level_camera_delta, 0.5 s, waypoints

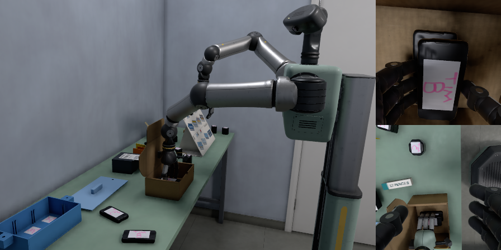R 72 299 1521, -6 100 1, 95 6 -30, 76, tips 0 -48 145, 23 46 147, 0 46 147, -23 46 147. L -74 576 1310, 0 100 0, -29 0 -96, 51, tips 0 36 145, 23 -33 147, 0 -33 147, -23 -33 147. Base. Camera 616, 1 23 97, 100 -3 0

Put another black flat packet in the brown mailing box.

R500501499500501500501t500499500i500500500m500500500r500500500 L501500499500500500506t500504500i500497500m500497500r500497500 B500500500
